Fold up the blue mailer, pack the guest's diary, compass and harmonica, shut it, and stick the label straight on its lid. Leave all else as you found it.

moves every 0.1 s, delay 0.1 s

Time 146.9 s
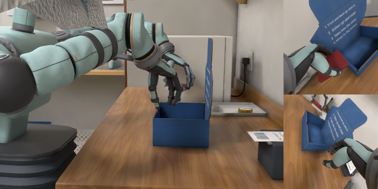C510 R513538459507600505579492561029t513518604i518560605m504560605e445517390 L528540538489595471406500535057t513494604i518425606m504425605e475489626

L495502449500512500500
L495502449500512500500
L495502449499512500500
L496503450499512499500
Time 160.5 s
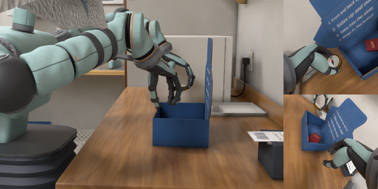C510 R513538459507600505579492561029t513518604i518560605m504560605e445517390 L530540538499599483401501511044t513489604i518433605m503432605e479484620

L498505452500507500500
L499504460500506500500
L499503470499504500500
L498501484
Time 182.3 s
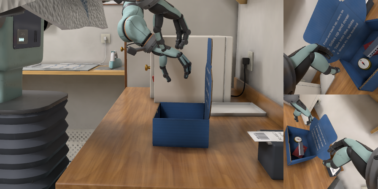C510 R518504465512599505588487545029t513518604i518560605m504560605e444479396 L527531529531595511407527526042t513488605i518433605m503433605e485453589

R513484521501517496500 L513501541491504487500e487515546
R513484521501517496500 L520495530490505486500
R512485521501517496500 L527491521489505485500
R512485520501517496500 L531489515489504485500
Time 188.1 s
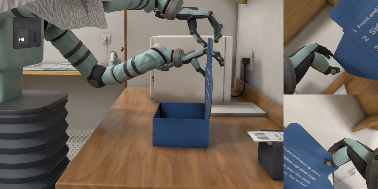C510 R545503491542591494590458488018t513523604i518553605m504554605e471478430 L560527545574564479438577518042t513488605i518433605m503433605e456539600

Ri500495500m500496500
Rt500503500i500495500m500495500
Rt500503500i500495500m500495500
Ri500495500m500495500
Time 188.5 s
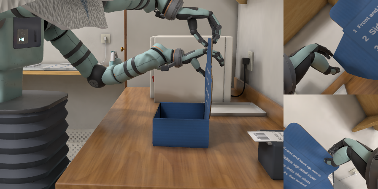C510 R545503491542591494590458488009t513526604i518547605m504548605e471478430 L560527545574564479438577518042t513488605i518433605m503433605e456539600

Rt499503501i500495500m500495500
Rt499503501m500496500
Rt500504500m500497500
Rt501508498i499494498m500498499
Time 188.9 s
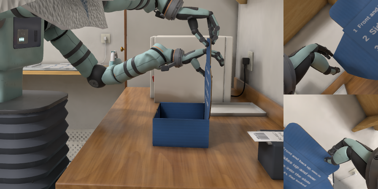C510 R545503491542591494590458488003t513528605i518544606m504544605e471478430 L560527545574564479438577518042t513488605i518433605m503433605e456539600

Rt503521491i498484493m500494496
Rt505533481i497476486m501490493
Rt505535479i497476485m501489493
Rt505535479i497477486m502488494
hold
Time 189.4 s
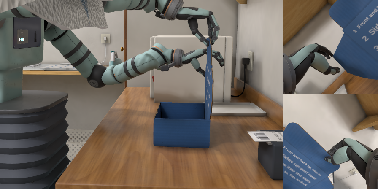C510 R545503491541591495590458488000t513531604i518540605m502542604e471478430 L560528545574564479438577518042t513488605i518433605m503433605e456539600

R494499500499500495500t505534480i497476486m502488493
R486500501498500489500i497475485
R481502502498500485500
R480505502498500483500
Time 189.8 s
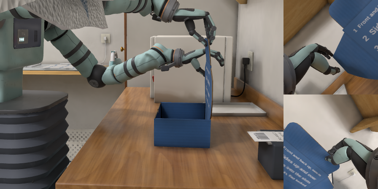C510 R543503491548587493587451488000t513532604i518541605m503542605e470479428 L560527545574564479438577518042t513488605i518433605m503433605e456539600

R482509502497500482500
R484512501497500482500e497521498
R486516501498500482500e496522499
R489521501498500482500e496526501
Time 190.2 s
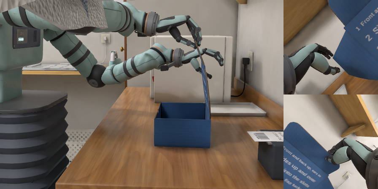C510 R535505492570571490570429491000t513532604i518541605m502542605e468487426 L560527545574564479438577518042t513488605i518433605m503433605e456539600

R492526500497500482500e496527503 L501499497
R494528500497500482500e496527505 L500500492
R497527500498500483500e496525507 L498499490500498500500
R500527499498500485500e496523509 L496498490500497499500
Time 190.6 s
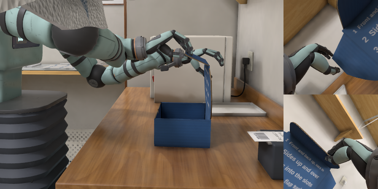C510 R531512493587548488547412494000t513532604i518541605m503541604e467498427 L560527543574564479438577517042t513488605i518433605m503433605e457539598

R500522499498500489500e497517508 L492498492500495499500
R500514499 L488498496500492500500
L485499496499491501500
L484498493499494500500t505499500
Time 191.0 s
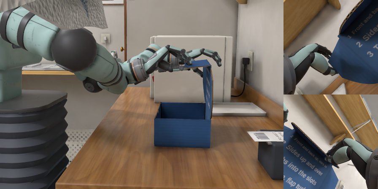C510 R531519493595530487529405497000t513531604i518541605m502543605e465505430 L557527541575564485437577513043t509488605i518433605m503433605e453544591

R502506499 L485498488501497503500t507499500
L488499482501498510500t508499500
L493500480500502513500t509498500
L497499483499507513500t509497500
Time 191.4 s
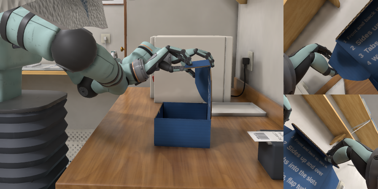C510 R531519493595529487529404497000t513531604i518541605m502543605e465505430 L551527539573567490434574509044t508489604i518433605m503433605e450547584

L499498487497510512500
L500498491494513510500t506495500
L500499493493514509500
L500499494494514508500t501498500
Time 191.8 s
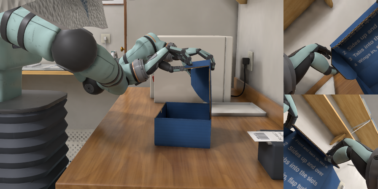C510 R531519493595529487529404497000t514531604i518541605m502544605e465505430 L549528532556579477422560517042t516488604i518433605m503433605e456543586

L501500493494515508500
L501499492494515508500t500499501
Rt503536478i497475485 L501500492495515509500
L501500492495515509500t501499500
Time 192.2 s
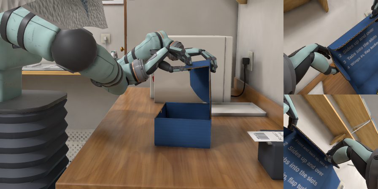C510 R531519493595529487529404497000t514531604i518541605m502544605e465505430 L549529529539582459420552530042t514487604i518433605m503433605e461537594

L501500491495515508500t501499500
L501500490495515508500
L500500491496511506500
Lt501498500i501501500
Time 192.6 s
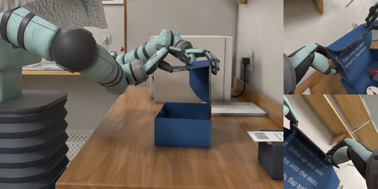C510 R531519493595529486529404497000t514531604i518541605m502544605e465505430 L549529526517582446423545544043t513489605i517433605m503433605e468528599

hold
Li501502500
Lt502497499
L500500494500501502500t501495500i501500500m500505500
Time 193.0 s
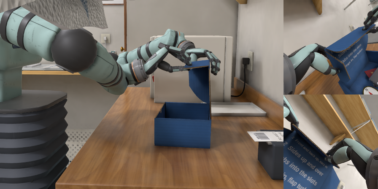C510 R531519493595529487529404497000t514531604i518541605m502544605e465505430 L549529525513582444423544547044t512489605i518433605m503433605e469527599

L501499488498503507500t500495500
L501499487497501511500m500505500
L501500490496498512500t501499500i499500500m500505500
L500501492495497512500m500505500
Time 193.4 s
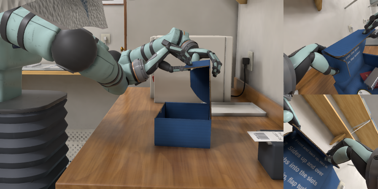C510 R531519493595530487529404497000t514531604i518541605m502544605e465505430 L549529521502580440419536546040t510488605i519433605m503439605e471525597

L500501493495496512500m500505500
L500501493495495512500m500505500
L500502493494495511500m500505500
L501502494494494511500m500506500
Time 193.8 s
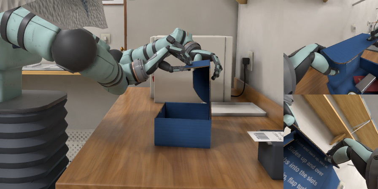C510 R531519493595529487529404497000t514531604i518541605m502544605e465505430 L549530519491574434411524539038t510489605i517433605m503445605e473524595

L502502497494494511500m500506500
L503502498493494511500t502498500m500501500
L503503498492494511500t503483498i500510499m501504498
L502502498494495509500t504469492i500519496m501508495
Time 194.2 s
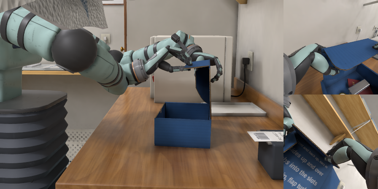C510 R531519493595529487529404497000t514531604i518541605m502544605e465505430 L550531517486565425405512529036t511489605i517433605m503449606e473525593

Rt502536478m502487494 Lt505462486i500524493m501511494
L501500499t503473489i499516495m500511494
Lt501487495i499509497m500517493
Lt501488496
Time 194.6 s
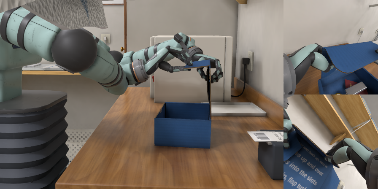C510 R531519493595530487529404496000t514531604i518542605m504544605e465505430 L550531517484561422403507525003t513467600i517451602m503452603e473525592

Lt501484493i500510496m501517492
Lt502479490i500511496m499518491
Rt500520492i498487494m500493497
Rt500499500i500499500m500499500 L499500499t502475488i500514494m501521489
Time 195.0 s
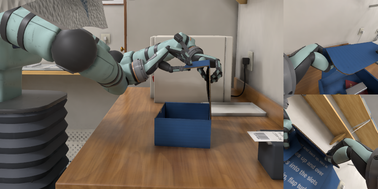C510 R531519493595530487529405496000t513531604i518542605m504544605e465506430 L550531517485561422403507525002t513468602i517453602m504455605e473525592

Ri499501500m500501500
Rt500500499i499501500m500502500 Lm501521488
Rt500500499i500503500m500503500
Rt500500499i500504500m500503500
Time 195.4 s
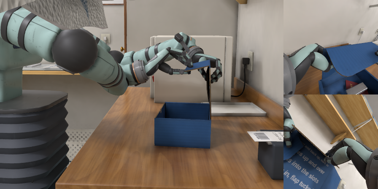C510 R531520493594532487531405496004t514527605i518543606m504545605e465506430 L551531517485561422403507525002t513469602i518455602m504456606e473525592

Rt500494500i500514500m500509500
Rt499488500i500521498m500513500
R501500499500500500500t499484500i499525495m500517500
Rt500489500i498525494m500513500
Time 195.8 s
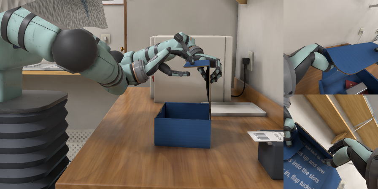C510 R531520493594532487532405496026t513519605i518558605m504557605e465505430 L551531517485561422403508525002t513470603i518455602m503456606e473525593

Rt500496500i499511499m499509500 Lt501473486
Ri500498502m499505499
Ri501492503
Ri501494502m500499499
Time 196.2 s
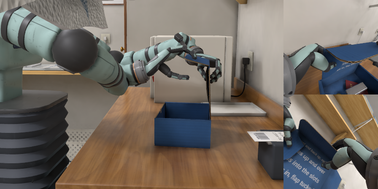C510 R532520493594532488532405496046t513512605i517571604m503570605e465505430 L551531517485561422403507525002t513470603i518455602m503456606e473525593

Ri501496501m500498500
Ri500496501m500497500
R494499500i500495501 Lt501473487m502521487
R486498502m500497501
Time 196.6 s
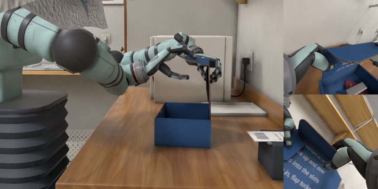C510 R531520493594532488532405496044t513512605i518569605m503569605e465505430 L551531517485561422403507525002t513470603i518455602m503456606e473525593

R479497498500500502500i500495500
R474498489501499505500m500497501
R475499475501498509500e487491469
R479502462501497513500m500499499e484478458
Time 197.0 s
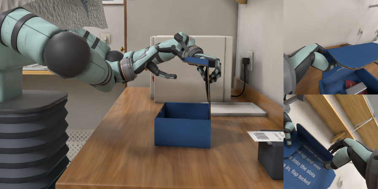C510 R522520490592538489538407496041t513512605i518565606m503567606e462508426 L550531517484561422404507525002t513471603i518456602m503457606e473525593

R488503456501496516500i500501500e480468455
R500504455501496516500i500502500e479460459
R513505457501497515500m500501500e481457468
R524506460501497514500i500502500e485460478
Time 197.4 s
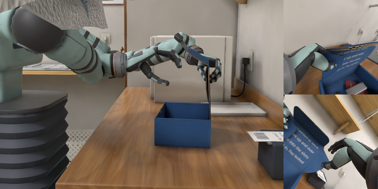C510 R518522474583556494556417498040t513512605i518565606m503566605e454494407 L551531517484561422403507525002t512471603i518456602m503457606e473525593

R530506464501497512500e490469488
R532505468501498510500e494475493
R532503475e501488501
R532502485500500499500e507500506 Lt500472486i499510495m502520486
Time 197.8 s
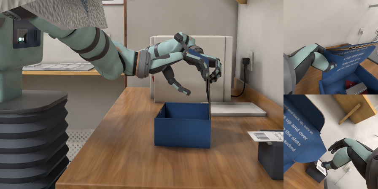C510 R533526456571570499570429499042t513512605i518566606m503566605e449480400 L551531517484561422403507525002t512471603i518456602m503457606e473525593

R530500493500501495500e512508511
R526500497500502493500e513511512
R518499500500502494500e510511510
R507499501
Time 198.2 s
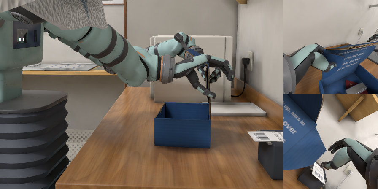C510 R546527453576565497565424498042t513512605i518566606m503566605e453481404 L551531517484561422403507525002t512471603i518456602m503457606e473525593

hold
hold
R498499505 Lm502521485
R499499510500501500500
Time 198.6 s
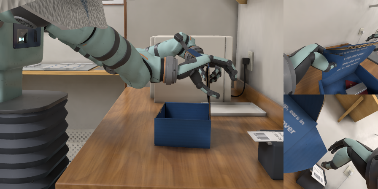C510 R546527453576564497564423498042t513512605i518566606m503566605e454483405 L551531517484561422403507525002t512471603i518456602m503457606e473525593

R499499511500502500500
R498499511500503500500
R493499508500506500500
R488499506500509500500
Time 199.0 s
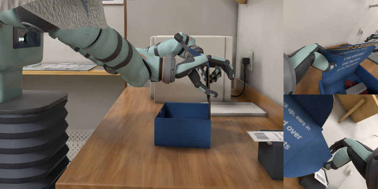C510 R546527458576565494564424495042t511512604i518566606m503566605e456485407 L551531517484561422403507525002t512471603i518456602m503457606e473525593

R485499509500508499500e505509507
R485500513500505500500t504500500
R490500518501502506500t506500500
R495499521503500511500t508500500 Lt500473487
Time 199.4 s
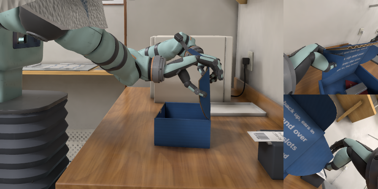C510 R540528461574566486565425489042t506512604i518566606m503566605e457489409 L551531517484561422403507525002t512471603i518456602m503457606e473525593

R500499520505496512500t510501501
R502500516506492511500t511503501
R502499510508489509500t509503501
R502499506509487507500t507504500
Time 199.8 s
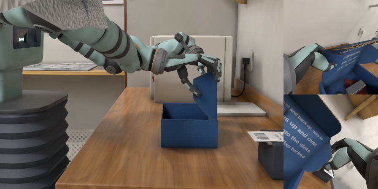C510 R540529469563578497577438490044t513510604i518566606m503566605e459485411 L551531518485561422403507525002t513471603i518456602m503458605e473525593

R502498505509486506500t505504500e494486492
R502499505509485506500t503504500e494488493
R502499506509485506500t501503500e496491496
R502499506508485506500
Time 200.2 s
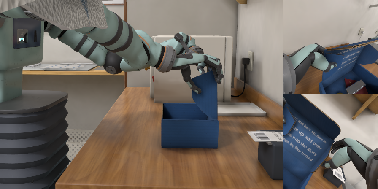C510 R541529472553582521584446500041t517512605i517566606m503566605e456480407 L551531517485561422403507525002t513471603i518456602m503458605e473525593

R502500509508484506500t500502500 Lt498473487m502521485
R502500511508484507500t500502500
R503500511507485507500t499502500
R503500511506486505500i502498499
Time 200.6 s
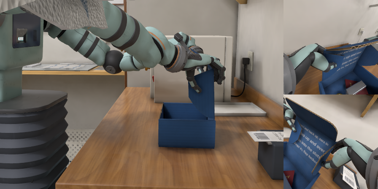C510 R542529474537583542587454514042t515513605i516567606m503566605e455477406 L550531517485561422403507525002t512472603i518457602m503458605e473525593

R501500507504491503500
R500500503
Ri501499500
hold
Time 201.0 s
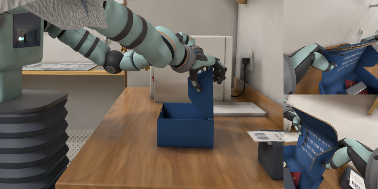C510 R542529477529582549587456521041t513512605i518566605m503566605e456477407 L550531517484561422403507525002t512472603i518457602m503459605e473525593

hold
R502500502500496500500t501502499
R504500503500493499500 L497501498500500499500
R495501504499494495500i499500501 L492503499499500495500
R484503504500495492500t501504500 L485504500499500490500
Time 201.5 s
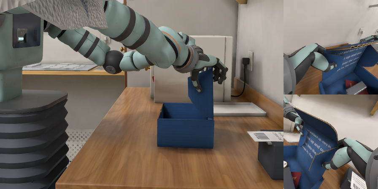C510 R543530477527582551586456526042t513511604i519566605m503566605e457478408 L550531517485561422404508525002t512472603i518457602m503458605e472525593

R479506504502497490500 L480506501499500487500
R479510502503499489500 L480509501498500487500
R480513501504500488500 L481511501498500487500
R483515500505500488500t503501500 L481513501499500486500
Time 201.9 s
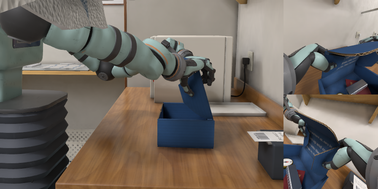C510 R535532479535577553577444530040t512514604i518566606m503566605e449492402 L544532518496561421406526524002t512472603i518457601m503458605e464533596

R486517500505500489500 L483514501499500487500
R488517499504501490500 L487514501498500489500t500471485i499507496m502523483
R493511499503501493500t503500501 L493511500499500494500
Rt503499501 Lt501469485i499504498m502521485
